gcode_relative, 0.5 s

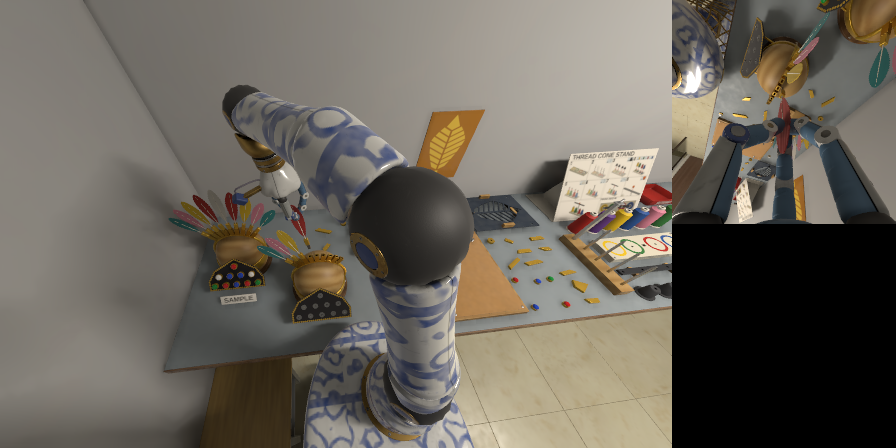R 418 200 1214, 2 -17 -98, 100 0 2, 0, tips 0 -7 145, 4 4 145, -5 4 145. Base. Camera 19 143 1609, 66 -7 -74, -11 -99 0

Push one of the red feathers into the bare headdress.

G91 G1 X-0.2 Y7.8 Z-3.8 A-0.3 B0.2 C-0.2 S61.4
